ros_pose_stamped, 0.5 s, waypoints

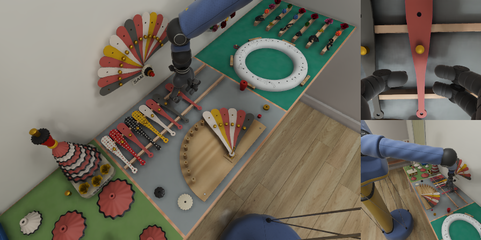R 826 -244 797, 1 -1 -100, -7 -100 0, 40, tips 0 -32 159, 15 30 160, -15 30 160. Base. Camera 377 166 1590, 40 -32 -86, -72 -69 -8
pose: {position: {x: 0.8264, y: -0.2441, z: 0.7974}, orientation: {x: 0.999, y: -0.036, z: 0.004, w: 0.002}}
gripper: {position: 0.0396}
thumb: {thumb_x: 0.0000, thumb_y: -0.0319, thumb_z: 0.1587}
index: {index_x: 0.0152, index_y: 0.0301, index_z: 0.1600}
middle: {middle_x: -0.0152, middle_y: 0.0303, middle_z: 0.1600}
base: {forward: 0.0000, left: 0.0000, turn_left: 0.000}

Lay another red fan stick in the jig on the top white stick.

pose: {position: {x: 0.8339, y: -0.2445, z: 0.7793}, orientation: {x: 0.999, y: -0.032, z: 0.004, w: 0.002}}
gripper: {position: 0.0233}
thumb: {thumb_x: 0.0000, thumb_y: -0.0241, thumb_z: 0.1588}
index: {index_x: 0.0152, index_y: 0.0205, index_z: 0.1600}
middle: {middle_x: -0.0152, middle_y: 0.0207, middle_z: 0.1600}
